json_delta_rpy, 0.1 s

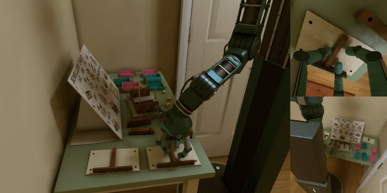R 380 140 829, -1 0 -100, -99 11 1, 34, tips 0 -26 152, 22 13 153, -22 13 152. Base. Camera 592 627 1331, -19 -85 -49, -97 23 -1

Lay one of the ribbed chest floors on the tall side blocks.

{"arm": {"position": {"x": 0.2, "y": -0.2, "z": -1.1}}}
